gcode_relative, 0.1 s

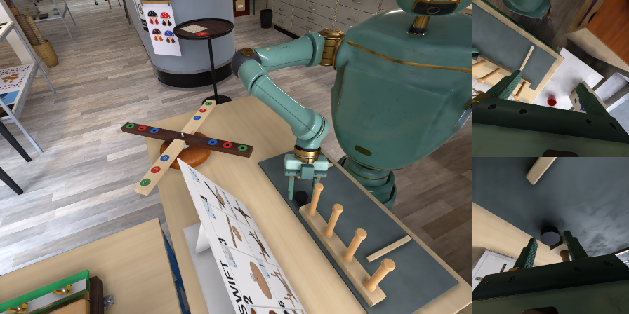R 490 -29 37, 26 22 -94, -65 76 -1, 54. L 421 326 278, 0 0 -100, 0 100 0, 110. Base. Camera 918 186 625, -48 -55 -69, -72 69 -5

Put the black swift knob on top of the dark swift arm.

T1 G91 G1 X0.7 Y0.1 Z-3.4
